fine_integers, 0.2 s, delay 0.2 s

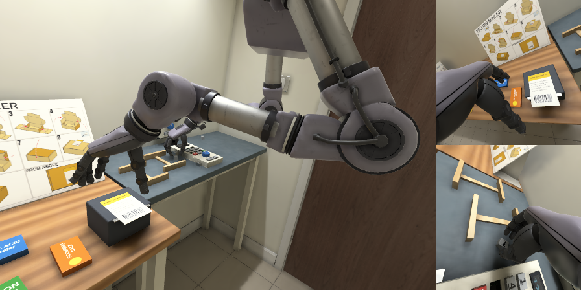R 370 -269 34, 0 0 -100, 82 57 0, 29, tips 15 25 124, 22 69 125, 5 68 125, -11 40 66, -27 38 60. L 260 300 188, 0 0 -100, -100 0 0, 96, tips 15 12 123, 26 -105 124, 5 -106 125, -16 -106 122, -40 -102 103. Base. Camera -12 673 443, 19 -93 -32, -96 -24 13
36977,-26900,3385,14616,27784,-43,2891,1527,2489,12425,2247,6913,12507,500,6847,12481,-1129,4002,6645,-2706,3772,5988,26000,29990,18804,-22214,22214,3,9600,1504,1200,12308,2592,-10544,12443,500,-10621,12529,-1612,-10634,12168,-3973,-10204,10317,0,0,0

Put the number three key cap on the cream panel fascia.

36982,-26922,2470,14622,27777,-47,1368,1527,3149,12425,2141,5955,12507,500,6040,12482,-1131,4004,6672,-2737,3786,5932,25995,29989,18799,-22219,22211,11,9600,1501,1197,12309,2592,-10542,12444,500,-10619,12530,-1611,-10633,12168,-3972,-10202,10318,-7,-22,-2
